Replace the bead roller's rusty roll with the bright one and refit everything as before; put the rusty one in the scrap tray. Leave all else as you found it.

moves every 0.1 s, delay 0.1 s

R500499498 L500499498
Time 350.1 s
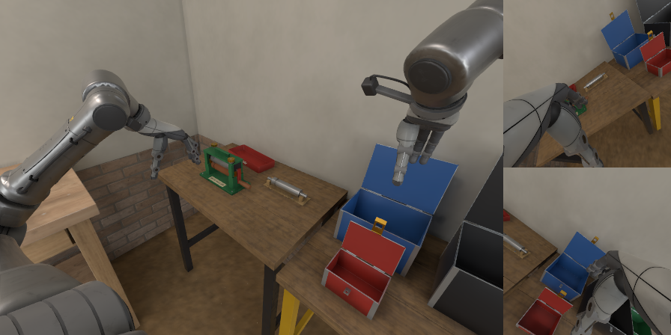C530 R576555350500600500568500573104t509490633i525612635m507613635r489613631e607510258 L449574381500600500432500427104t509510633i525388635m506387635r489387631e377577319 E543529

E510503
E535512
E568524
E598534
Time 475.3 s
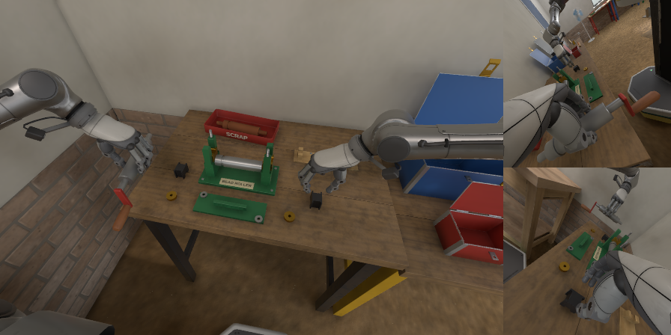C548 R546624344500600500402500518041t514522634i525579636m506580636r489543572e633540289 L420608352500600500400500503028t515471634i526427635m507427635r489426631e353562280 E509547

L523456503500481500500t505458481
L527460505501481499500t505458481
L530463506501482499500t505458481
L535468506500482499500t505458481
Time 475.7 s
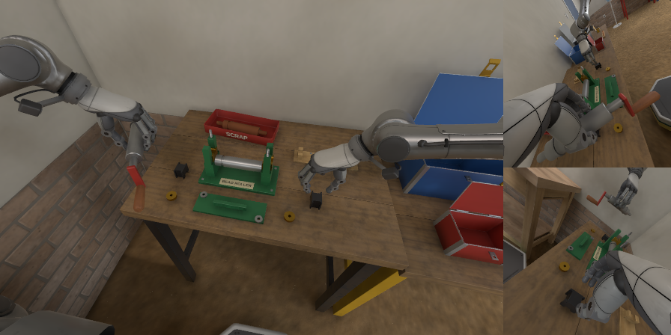C548 R546624344500600500402500518041t514522634i525579636m506580636r489543572e633540290 L427593354499600499402499478028t515471634i526427635m507427635r489426631e352553282 E509547

L538473507500482500500t505458481
L540477508501482500500t505458481
L542480508501481499500t505458481r501508498
L543483507501481499500t505458481
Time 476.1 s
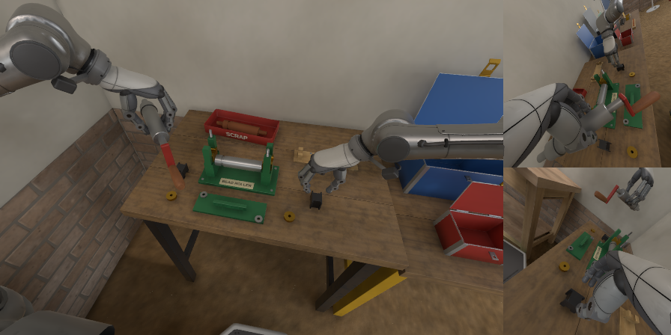C548 R546624344500600500402500518041t514522634i525579636m506580636r489543572e633540289 L444581358499600499414499450028t515471634i526427635m507427635r489426631e357553293 E509547

L544486508501482500500t505458481
L545488508501482500500t505458481
L545490508500481499500t505458481
L545492508500481499500t505458481
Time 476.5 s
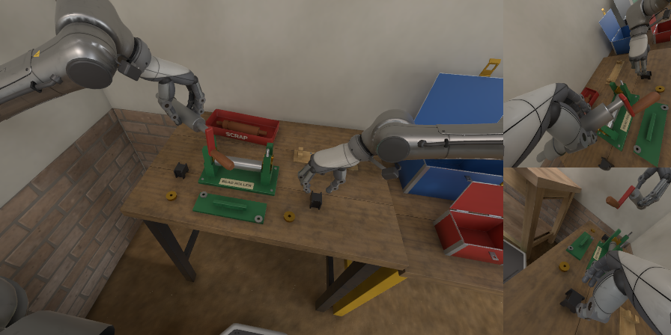C548 R546624344500600500402500518041t514522634i525579636m506580636r489543572e633540289 L463577362499600499431499428028t515471634i526427635m507427635r490426631e369557310 E509547

L545494509501482500500t505458481
L544497509501482500500t505458481
L543502508501482500500t505458480
L538511506501482500500t505458481
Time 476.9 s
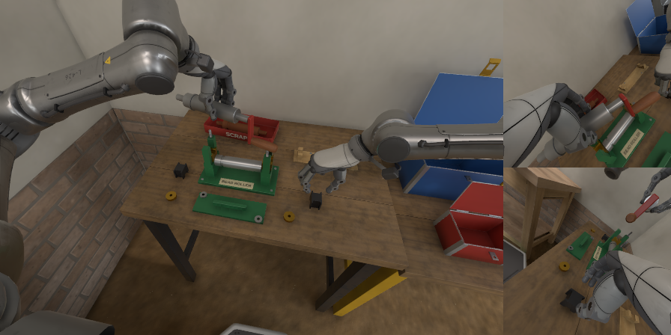C548 R546624344500600500402500518041t514522634i525579636m506580636r489543572e633540289 L482576367500600499454499411028t515471634i526427635m507427635r490426631e389559327 E509547

R500499498 L531519505500483500500t505458481
L517526502500489500500t505458481m499513495
L505529499501495500500t505458480
L498532498t505458480
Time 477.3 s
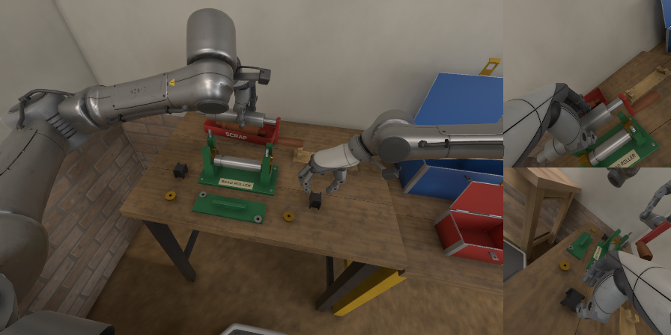C548 R545624344500600500402500518041t514522634i525579636m506580636r489543572e632540289 L495585369500600499475499403028t515471634i526427635m507427635r490426631e404565335 E509547

L498531498t505458481
L499531499t505458481
L500530499t506458481r499508497
L500525498t506458480
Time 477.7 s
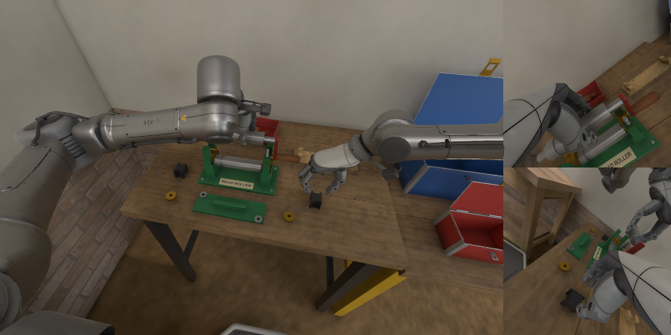C548 R546624344500600500402500518041t514522634i525579636m506580636r489543572e633540289 L495601369500600500477500403028t515471634i527427635m507427635r490426631e404575332 E509547

L499518498t506458480
L499507498t506458480
Lt506458480
Lt506458480
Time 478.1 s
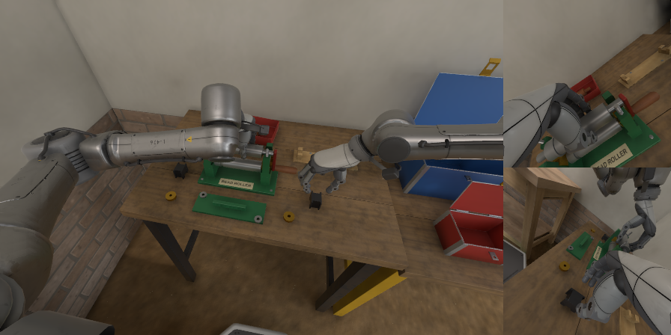C548 R546624344500600500402500518041t514522634i525579636m506580636r489543572e633540289 L495612369500600500477500403028t515471634i526427635m507427635r489427631e403582330 E509547

Lt506458481
Lt506458481i495526490
Lt506458481
L499495499t506458480
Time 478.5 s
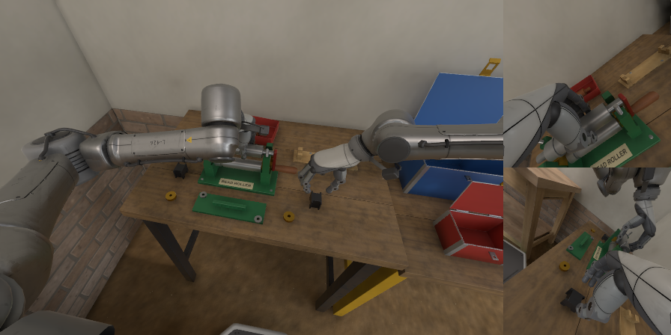C548 R546624344500600500402500518041t514522634i525579636m506580636r489543572e633540289 L495611369500600500477500403028t515471634i524427635m507427635r488427631e403581330 E509547

L498495499t506458480i499526490r501506498
Lt506458480
Lt505458480
Lt505458480
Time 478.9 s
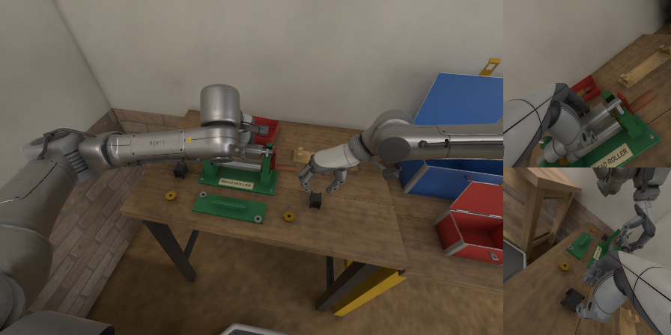C548 R546624344500600500402500518041t514522634i525579636m506580636r489543572e633540289 L495612369501600500477500403028t515471634i524427635m507427635r489427631e402582329 E509547

Lt505458480
L500496498t505458480
L501498498501501501500t505458480
L501499498501502502500t505458481
L501499498t505458481
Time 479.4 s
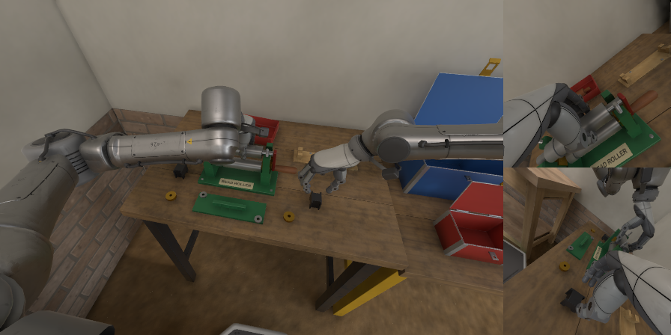C548 R546624344500600500402500518041t514522634i525579636m506580636r489543572e633540289 L495613369500600500476500403028t515471634i524427635m507427635r489427631e402582329 E509547

L500500499t505458481
L499501499t505458480
L499500498t505458481
L500500498t505458481
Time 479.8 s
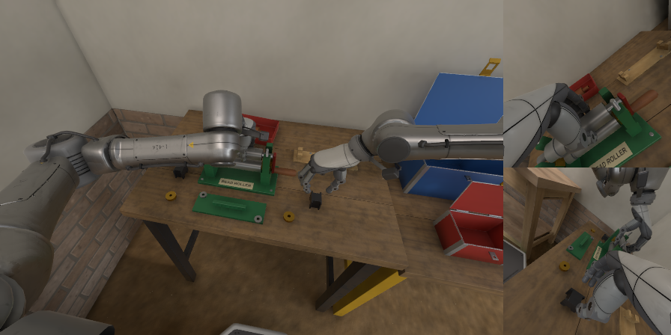C548 R546624344500600500402500518041t514522634i525579636m506580636r489543572e633540289 L495615369499600500475500403028t515471634i524427635m507427635r489427631e402583329 E509547

L500500498t505458481
L500500498t505458481
L500500499t505458481
L500500499t505458481
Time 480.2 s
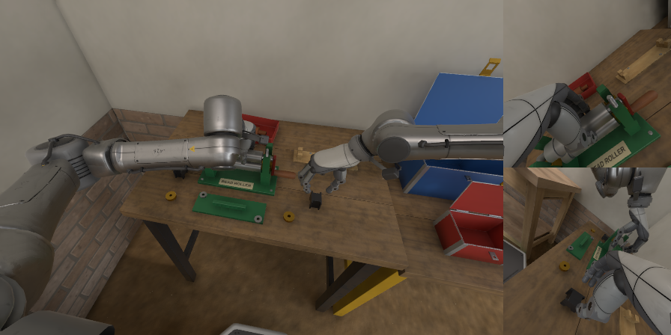C548 R546624344500600500402500518041t514522634i525579636m506580636r489543572e633540289 L495617369499600500475500403028t515471634i524427635m507427635r489427631e402584328 E509547

Lt505458481
L500496498t505458481
Lt505458481
Lt505458481
Lt504458481
Lt504460483i498525491m500512496
L499499499500500500500t501479494i499512497m500506498r500503499
Lt500500499i499500500m499500500r500499500
